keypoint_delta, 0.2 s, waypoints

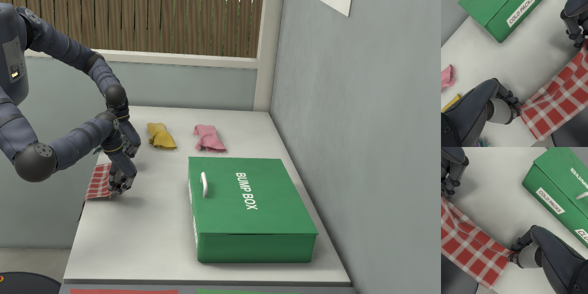R -264 791 1476, -37 93 -3, 90 37 22, 0, tips 14 39 126, 21 53 126, 4 52 126, -13 47 122, -27 49 109. L -281 790 1683, -37 93 -3, -93 -37 6, 0, tips 15 -37 125, 22 -51 126, 3 -49 126, -12 -47 122, -27 -48 109. Base. Camera 832, 3 39 92, 100 -8 0

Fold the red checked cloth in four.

R543507503513508501523507503t503524491i499486495m501493496r500500500l500501500 L543508504518508500520505501t502479491i498512496m501507496r500499500l500500500 B500500500
